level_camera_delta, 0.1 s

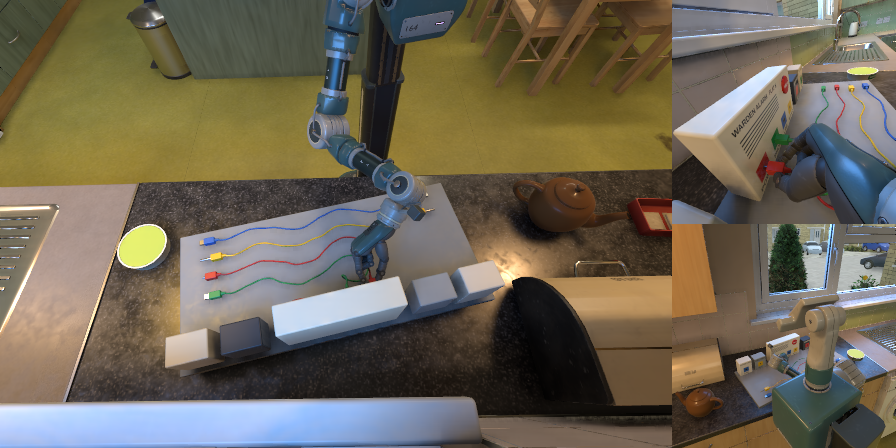R 68 706 216, 12 69 -71, -98 -2 -19, 3, tips 14 35 124, 15 61 125, 7 45 63, -10 43 56, -22 42 51. Base. Camera 769, -2 89 46, 100 3 0

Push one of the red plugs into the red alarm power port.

R503500499500500499497t505532485i507468484m500500501r500500500l500499500 B500500500
